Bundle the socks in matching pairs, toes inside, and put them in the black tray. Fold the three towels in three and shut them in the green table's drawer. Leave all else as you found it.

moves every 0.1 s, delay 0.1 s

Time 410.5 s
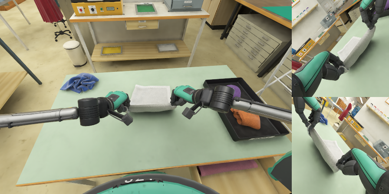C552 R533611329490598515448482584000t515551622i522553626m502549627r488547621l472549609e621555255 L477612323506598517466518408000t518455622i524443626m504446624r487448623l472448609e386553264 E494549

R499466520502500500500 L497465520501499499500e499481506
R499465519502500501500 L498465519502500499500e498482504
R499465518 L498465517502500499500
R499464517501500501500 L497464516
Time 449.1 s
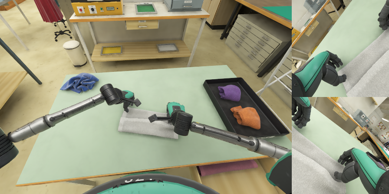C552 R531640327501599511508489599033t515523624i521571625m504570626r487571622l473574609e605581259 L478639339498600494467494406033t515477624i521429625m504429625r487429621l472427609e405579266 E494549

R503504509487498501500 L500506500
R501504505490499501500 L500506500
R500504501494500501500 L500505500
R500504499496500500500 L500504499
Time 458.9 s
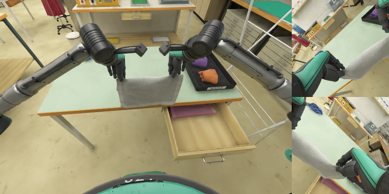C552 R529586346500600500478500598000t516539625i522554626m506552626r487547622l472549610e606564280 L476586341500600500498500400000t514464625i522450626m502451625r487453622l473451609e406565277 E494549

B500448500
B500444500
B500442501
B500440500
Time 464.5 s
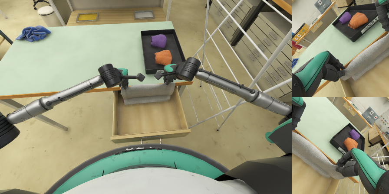C560 R528628340500600500478500598000t516539625i522554626m506552626r487547622l472549610e605573268 L475629335500600500498500400000t514464625i522450626m502451626r487453622l473451609e402577264 E494557

R503505474 L502506474
R502509475 L502509475
R502511477 L502511477
R502514479 L502514479e496503491
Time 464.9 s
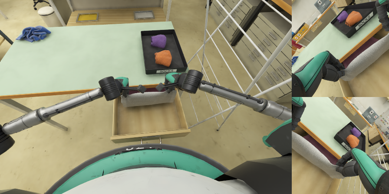C560 R529632330500600500478500598000t516539625i522554626m506552626r487547622l472549610e608573263 L476633325500600500498500400000t514464625i522450626m502451626r487453622l473451609e400579259 E494557

R502515479 L502515479e497503492
R502516479 L502516480e498504491
R502516480 L502516479
R502516480 L502516480
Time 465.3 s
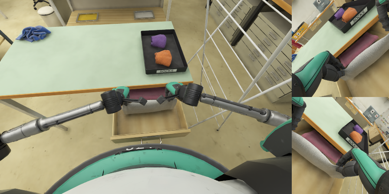C560 R530638321500600500478500598000t516539625i522554626m506552626r487547622l472549610e610573259 L477639317500600500498500400000t513464625i522450626m502451626r487453622l473451609e399580255 E494557

R502516480 L502517480
R502516482 L502516482
R502515485 L502514484
R502512487 L501512487
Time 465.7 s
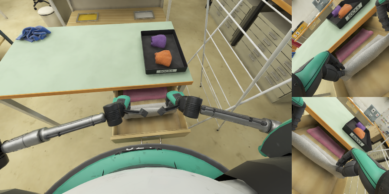C560 R530645314500600500478500598000t516539625i522554626m506552626r487547622l472549610e611574255 L478646309500600500498500400000t513464625i522450626m502451626r487453622l473451609e399583251 E494557

R501509490 L501509491
R500505494 L501506494
hold
hold
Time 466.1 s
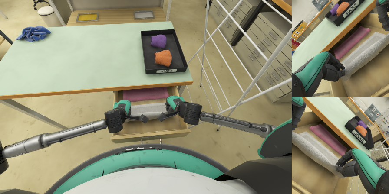C560 R531648311500600500478500598000t516539625i522554626m506552626r487547622l472549610e611574253 L478649306500600500498500400000t513464625i522450626m502451626r487453622l473451609e399584249 E494557

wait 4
R500505501 L500504500
R500509502 L499509501
R499509508497500500500 L499508507497500500500
R498506516494500499500 L498504515494500500500
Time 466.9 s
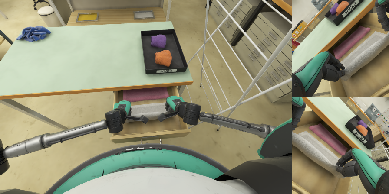C560 R531650312500600499478501598000t516539625i522554626m506552626r487547622l472549610e610576254 L478651307500600499498499400000t513464625i522450626m502451626r487453622l473451609e400584249 E494557

R498504523493500498500 L498501522493500500500e506496518
R498504525494500498500 L498502525493500500500
R497504524495500499500 L497504525495500500500
R497506523496500500500 L497506523496500500500
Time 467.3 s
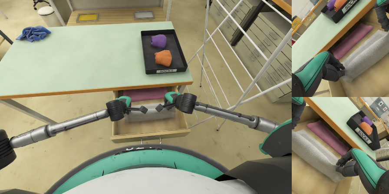C560 R530652321502599490478510597000t516539625i522554626m506552626r487547622l472549610e605578260 L477652315500599489498489401000t513465625i522450625m502451625r487453622l473451609e403583256 E494557

R498509522497500500500e488504516 L498509521497500500500
R498511521498500499500 L498511521
R499513520 L498514519
R498516518501500500500 L498516517502500500500
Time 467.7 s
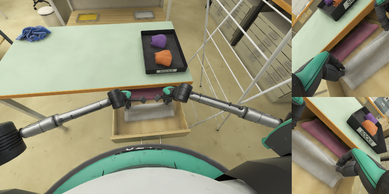C560 R529656330503599486478515597000t516539625i522554626m506552626r487547622l472549610e600580266 L476656324500599486498486401000t513465625i522451625m502451625r487453622l473451609e407584260 E494557

R498518515503500501500 L498518514503500500500
R499519512504500501500 L498519512503500500500
R500519509504500501500 L498518510503500500500
R499518508503500501500 L499517507504500500500
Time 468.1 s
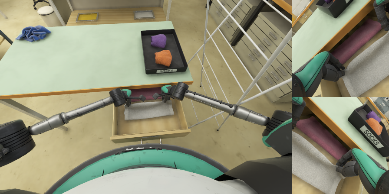C560 R528664336502599489478511597000t516539625i522554626m506552626r487547622l472549610e595584267 L476664330500599489498489401000t513465625i522451625m502451625r487453622l473451609e411586261 E494557

R500515506503500501500 L499515505e506502501
R500511503503500500500 L500512503503500500500
R500506501 L500506502
hold
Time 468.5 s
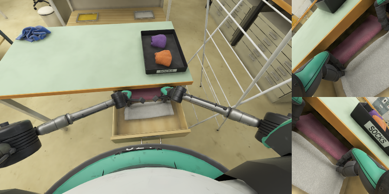C560 R528670338502600493478507597000t516539625i522554626m506552626r487547622l472549610e592586267 L475670332500600493497493400000t513465625i522450625m502451626r487453622l473451609e413587261 E494557

R500500500
hold
Rt505542476 Lt507458478
R500500500502500501500t503531484i498484492m499493495r500505500l499505500 L500500500501500500500t505468486i498515493m503505496r500495501l499496500
R500500501504500501500t501508495i499500497m498505498r500510500l499512501 L500500500503500500500t503490495i499497498m502492499r500487501l497488501
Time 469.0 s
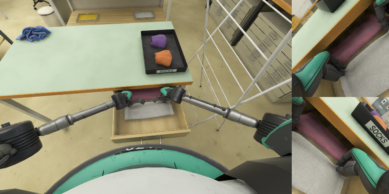C560 R528670338501600494478506597000t516539625i523554626m506553626r487548622l472549609e592586266 L475670332500600494498494400000t513464625i521450626m502450626r487452622l473450609e413587261 E494557

R500500501505500501500t499490499i499514500m498512499r500521502l500517500 L499500500506500500500t502507499i500486500m501486500r500483500l499483501
R500499501507500502500t499487500i498513500m499512500r500515500 L499500501508500500500t503510500i503484501m501486500r501489499l500487500
R500499501509500502500t500485501i497511500m500510500l501506499 L499499502509500500500t502512501i502486500m501488500r500492499
R500499501509500502500t500493500i499503499m500504500l500505499 L500499502510500500500t500506501i501494500m500495500l501496499
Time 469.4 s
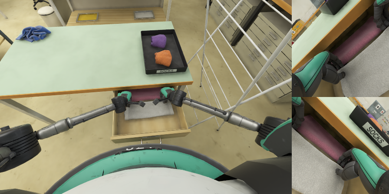C560 R528670339499600504478496597023t515528624i522567626m504566625r487566622l472566609e593587263 L475670333500600504498504400023t515472624i521433626m504434625r488436621l472434610e412588258 E494557

R499499501509500502500t500498500i499499500l500503500 L500499501510500500500t500501500i500500499r500497500
R499500501510500503500t500501500m500499500 L501500501510500499500m500501500
R499501501511500503500i500499500 L501500501511500499500t500499500i499502500m500501500
R499501500512500503500 L501502500512500500500
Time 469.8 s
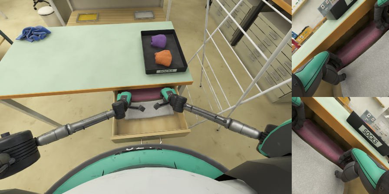C560 R528670340495598518478482596025t515527624i521566626m504566625r487566622l472569609e593590257 L475670334501598518498518402025t515473624i521433625m504433625r488433621l472432609e412591254 E494557

R499502499513501503500e494510481 L502503498512500500500
R500503497512501503500 L501504497512500500500
R500503498510500502500 L500503497510500500500t500499500
R500503499507500501500 L500503499507500500500
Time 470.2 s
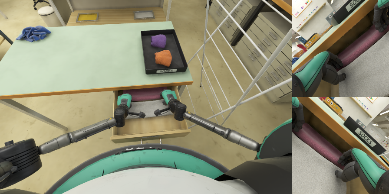C560 R527671340492594533480466592024t515527624i521566625m504566625r487566622l472569609e591593250 L476671334501594534498534406024t515473624i521434626m504434625r488433621l472432609e414593250 E494557

R500502501505500501500 L499503501505500500500
R500501503 L499502504503500500500e502500502
R499501505502500500500 L499502505502500500500e502499504
R499500507 L499502507t500502500
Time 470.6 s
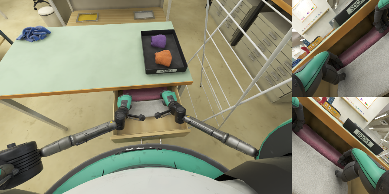C560 R527671341491592538480461590024t515528624i521566625m504566625r487566622l472569609e589595248 L476671335501592539498539408023t515471624i521434626m504434625r488433621l472432609e415594250 E494557

R500501507 L498502506
R500500506 L498501506
R500498504t500499501 L499500504t500503501
R500497502 L499498502
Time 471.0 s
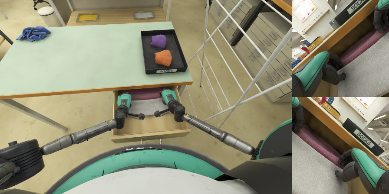C560 R527671343491592538480461590024t515527624i521566625m504566625r487566622l472569609e588595249 L475671337501592539498539408023t515472624i521434626m504434625r488433621l472432609e415594250 E494557

R500493501 L499494501
R500489500 L499490501
R500485500 L500485500t500502500
R499483499 L500483500t500501500
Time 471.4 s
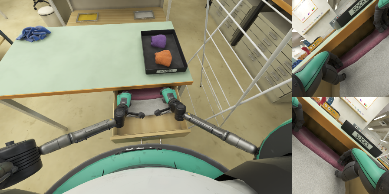C560 R527667343492592538480461590025t515527625i521566625m504566625r487566622l472569609e590594249 L475667337501592539498539408025t515474625i521434626m504434625r488433621l472432609e413593250 E494557

R500482500t500501499 L500483500t500499500
R500482502m500504501 L500485500
R499486504r500502500 L500488501
Rm500510502r500501500 Lm500495501
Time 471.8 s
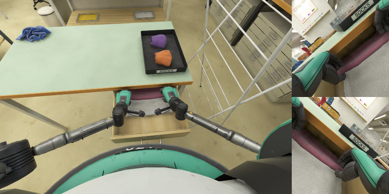C560 R527662342491592538480461590020t515528624i521566625m504559624r487567622l472569609e593592249 L475661337501592539498539408023t515473625i521434626m504437625r488433621l472432609e410592250 E494557

R500497505m500511502 Lm500495501
Rm500512502 Lm500495501
R500497504t500497500i500502500m499515501r500502500l500503500 L499500502t500501500i500498500m500493501r500498500l500498500
R500496499499500500500t500492500i500508500m499520501r500508500l500508500 L500499496499500500500t500507500i500492500m500486501r500492500l500492500
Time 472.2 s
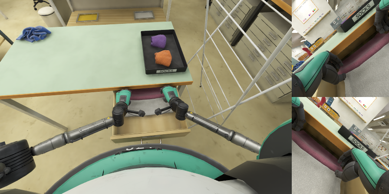C560 R527662342491592539480460590023t515527624i521567625m504563624r487567622l472569609e593592249 L475661337501592540498540408024t515473625i521433626m504435625r488433621l472431609e410592250 E494557

R501494493498500500500t500490500i500509500m499522500r500509500l500510500 L501496488498500500500t500509500i500490500m500483500r500490500l500490500e493497498
R502490487496500499500i500507500m500523499r500507500 L501490482496500500500m500485499
R502485483495499499500m500516499 L500482481494501500500m500498500
R502478483494499499500 L498472483493502500500m500504500
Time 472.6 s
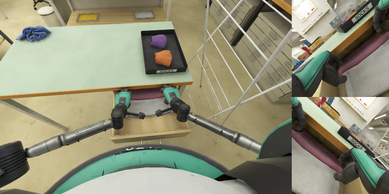C560 R528657336492593535480464591049t515518624i521576625m504588624r487576622l472579609e598589247 L476657330501594535497535406046t515482625i521424626m504417625r488423621l472422609e406590247 E494557

R503472486494499498500m500493501e521481508 L495465487493502500500m500506500
R503467492494499498500m500488501 L490463493493504500500t500501500
R503466497494498498500m500488501 L485464498494505501500
R505466501494497498500 L479466502494506501500
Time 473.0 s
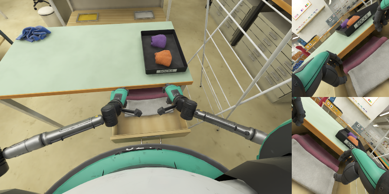C560 R529645332493596527478472593046t515517624i521576625m504579625r487577622l472579609e606581250 L472642326502596526492527404044t515483625i521424626m504423625r488423621l472421609e396582247 E494557

R507467503494497499500 L475469502495506501500e472468502
R509467505495497499500 L472470503495507500500
R511467506495497499500 L471472503496507500500
R514469508495496499500 L470473505496507500500
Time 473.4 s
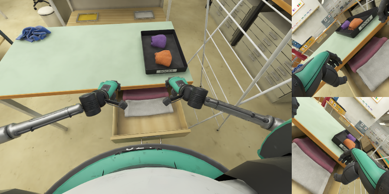C560 R533631334494598520473479594044t515517624i521576625m504577625r487577622l472579609e612572255 L461630327503598520483520404045t515483625i521424626m504423625r488423621l472421609e385569247 E494557

R515471511496496499500 L469475507497506500500
R515475513497496499500 L471478510497506500500
R514479515498497499500 L474482511498506500500
R513485514498498500500 L478486510498505500500
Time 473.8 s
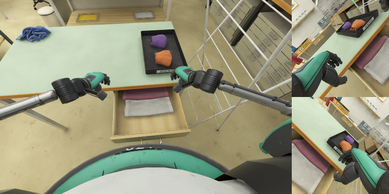C560 R539621339495599515468484593044t515517624i521576625m504577625r487577622l472579609e617563258 L449621330504599516474516405045t515483625i521424626m504423625r488423621l472421609e378557244 E494557

R510490512499498500500 L483489508499503500500
R506494507 L490494505
hold
hold
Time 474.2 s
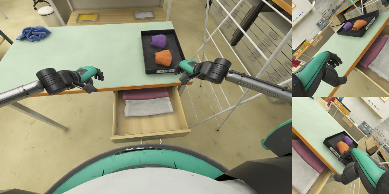C560 R542618342495599514466485593044t515517624i521576625m504577625r487577622l472579609e618560259 L444618332505599515471515405045t515483625i521424626m504423625r488423621l472421609e377554243 E494557

hold
hold
hold
L501500499
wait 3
B500501500
B500507500
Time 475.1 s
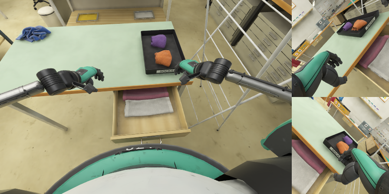C560 R542618342495599514466485593044t515517624i521576625m504577625r487577622l472579609e618560259 L445618332505599515471515405045t515483625i521424626m504423625r488423621l472421609e377554243 E494557

B500515500
L498501500500501500500 B500523500
L496501499 B500531500
B500538501
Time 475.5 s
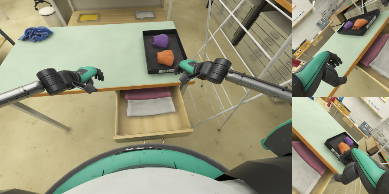C560 R541618342494599514466485593044t515517624i521576625m504577625r487577622l472579609e615560258 L444618332504599514470515406045t515483625i521424626m504423625r488423621l472421609e374554243 E494557

B499544501
B499549501
B500554500
B500558500
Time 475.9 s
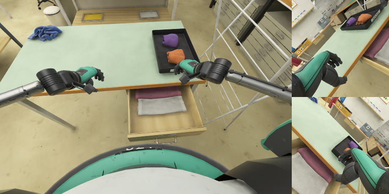C560 R541618342494599514466485593044t515517624i521576625m504577625r487577622l472579609e614560258 L444618332504599514470515406045t515483625i521424626m504423625r488423621l472421609e373554243 E494557

B499560501
B499561501
B500561501
B500560500
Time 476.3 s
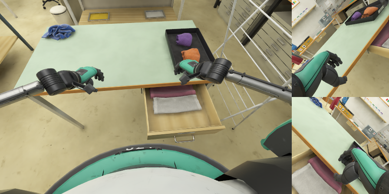C560 R542618342495599514466485593044t515517624i521576625m504577625r487577622l472579609e615560258 L445618332505599514470515406045t515483625i521424626m504423625r488423621l472421609e374554243 E494557

B500558501
B499554501
B499550501
L501499500 B500544500
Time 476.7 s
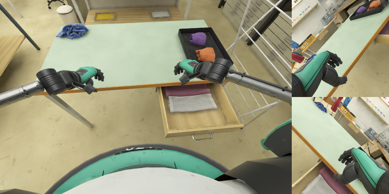C560 R542618342495599514466485593044t515517624i521576625m504577625r487577622l472579609e616560258 L445619332505599514470515406045t515483625i521424626m504423625r488423621l472421609e375554242 E494557

B500538500
B500530500
B500523500
B500515500
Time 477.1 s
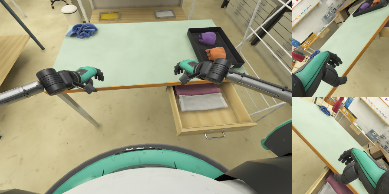C560 R542618342495599514466485593044t515517624i521576625m504577625r487577622l472579609e618560259 L445619332505599514470515406045t515483625i521424626m504423625r488423621l472421609e377554243 E494557

B500507500
B502503500
B506502500
B512504500
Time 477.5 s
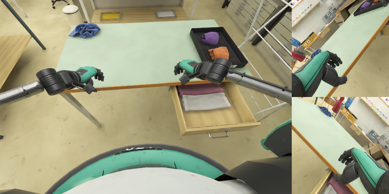C560 R541618342494599514466485593044t515517624i521576625m504577625r487577622l472579609e617560259 L444618332504599515470515406045t515483625i521424626m504423625r488423621l472421609e376554244 E494557

B517506500
B522508500
B527509500
B531511500
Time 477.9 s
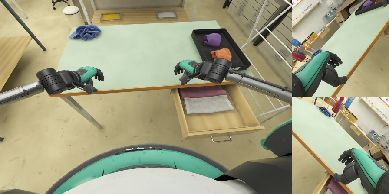C560 R542618342495599514466485593044t515517624i521576625m504577625r487577622l472579609e617560260 L445618332505599515470515406045t515483625i521424626m504423625r488423621l472421609e376554245 E494557

B535512500
B538514500
B541515500
B543516500
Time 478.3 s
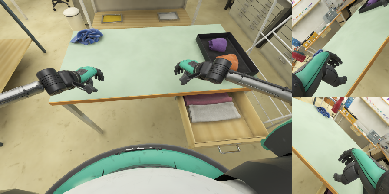C560 R541618342494599514466485593044t515517624i521576625m504577625r487577622l472579609e616560261 L444618332504599515470515406045t515483625i521424626m504423625r488423621l472421609e375554245 E494557

R499500500 B546516500
B546516500
B547516500
B546517499
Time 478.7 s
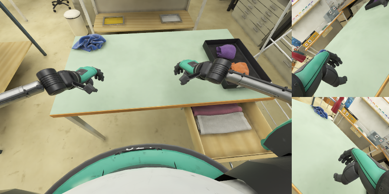C560 R541618342495599514466485593044t515517624i521576625m504577625r487577622l472579609e617560261 L445618332505599514470515406045t515483625i521424626m504423625r488423621l472421609e376554245 E494557

B546517499
B544516500
B542515500
B539514500
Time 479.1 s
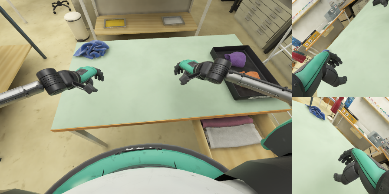C560 R542618342495599514466485593044t515517624i521576625m504577625r487577622l472579609e617560260 L445618332505599514470515406045t515483625i521424626m504423625r488423621l472421609e376554245 E494557

B536512500
B532511500
B528510500
B523509500
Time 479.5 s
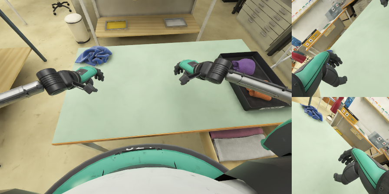C561 R541618342495599514466485593044t515517624i521576625m504577625r487577622l472579609e617560259 L445618332505599514470515406045t515483625i521424626m504423625r488423621l472421609e376554244 E494557

B518507500
B513505500
B508503500
hold
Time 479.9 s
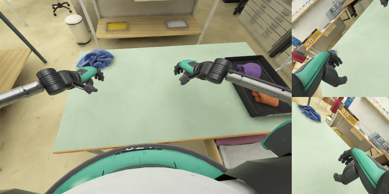C561 R542618342495599514466485593044t515517624i521576625m504577625r487577622l472579609e618560258 L445619332505599514470515406045t515483625i521424626m504423625r488423621l472421609e377554243 E494557

hold
hold
hold
hold
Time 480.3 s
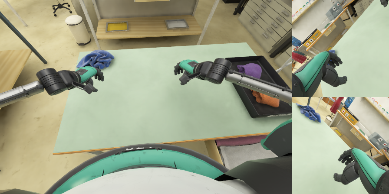C560 R541618342494599514466485593044t515517624i521576625m504577625r487577622l472579609e618560259 L444618332505599515470515406045t515483625i521424626m504423625r488423621l472421609e377554243 E494557

E501500
E511492
E532475
E553458
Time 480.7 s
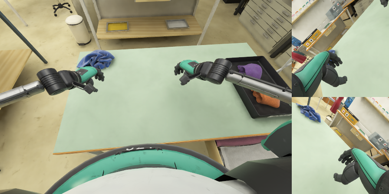C560 R544618341495599514468485593044t515517624i521576625m504577625r487577622l472579609e618560256 L447619333505599514468515406045t515483625i521424626m504423625r488423621l472421609e377554245 E495556

E559453
E544465
hold
hold
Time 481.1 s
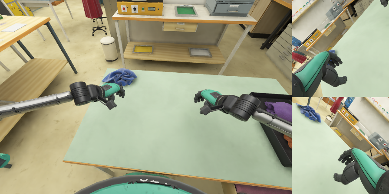C550 R566622327498599515489485598044t515517624i521576625m504577625r487577622l472579609e621564228 L470622340508599513449515415045t515483625i521424626m504423625r488423621l472421609e383558269 E508547

hold
hold
hold
hold
L496500508499500500500
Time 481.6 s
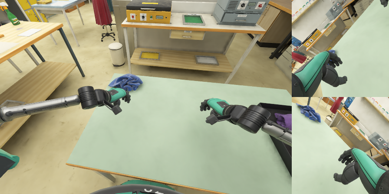C549 R568622325498599515490485598044t515517624i521576625m504577625r487577622l472579609e621564226 L472623340508599513448515416045t515483625i521424626m504423625r488423621l472421609e384558271 E509546

L492501518498500501500
L488502527498501502500
L486504531497501502500
L484505537497501502500
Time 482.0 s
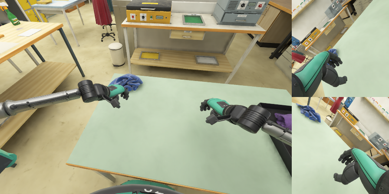C549 R568622325498599515490485598044t515517624i521576625m504577625r487577622l472579609e621564226 L467624350506599509447511416045t515483625i521424626m504423625r488423621l472421609e386558274 E509546

L484507540497501502500
L483509542496501502500
L484510542496501503500
L485511542496501503500
